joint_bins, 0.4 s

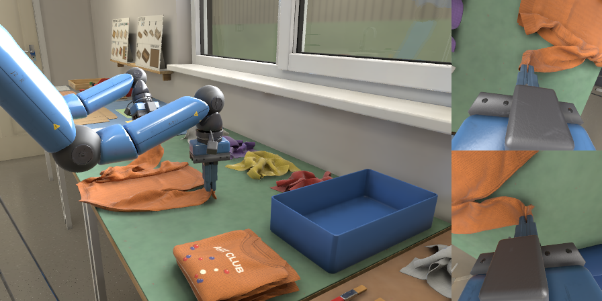R joints 0 24 85 0 -109 -74, 573 -213 824, 0 0 -100, 96 -26 0, 4. L joints 9 24 86 34 -109 -75, 573 173 859, 3 -52 -85, -98 -19 8, 3. Torso joints 633. Base. Camera 140 -965 1209, 51 80 -32, 84 -54 0

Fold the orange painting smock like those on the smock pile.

138 124 134 128 126 141 4 138 124 143 116 119 142 7 128 128 128 128
